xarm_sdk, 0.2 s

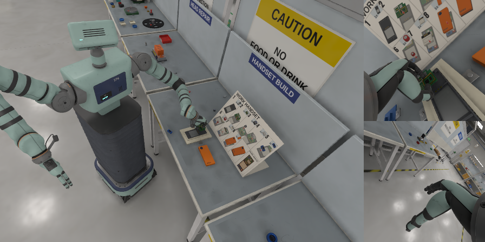R 308 -412 208, 0 0 -100, 100 0 0, 81, tips 13 -10 103, 18 89 104, 3 90 105. L 478 342 44, 5 0 -100, -42 -91 -3, 10, tips 14 -23 91, 15 -54 92, 5 -37 57. Base. Camera 884 -397 1041, -40 52 -75, 73 67 8
right.set_servo_cartesian([308.3, -412.4, 208.4, -179.9, -0.1, 90.0])
right.set_gripper_position(850)
right.move_thumb(12.6, -10.3, 103.3)
right.move_index(17.8, 89.0, 104.3)
right.move_middle(3.4, 89.6, 105.3)
left.set_servo_cartesian([478.1, 342.3, 44.5, -178.5, -2.7, -24.7])
left.set_gripper_position(103)
left.move_thumb(14.2, -23.0, 90.8)
left.move_index(14.6, -54.0, 91.6)
left.move_middle(5.2, -36.7, 56.7)
base.move(0.0, 0.0, 0.0)

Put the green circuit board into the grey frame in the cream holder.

right.set_servo_cartesian([308.2, -412.2, 208.6, -180.0, -0.1, 90.1])
left.set_servo_cartesian([486.9, 338.5, 29.0, -178.6, -3.6, -24.7])
left.set_gripper_position(0)
left.move_thumb(14.3, -25.3, 89.5)
left.move_index(14.7, -51.0, 90.3)
left.move_middle(5.2, -36.7, 56.9)
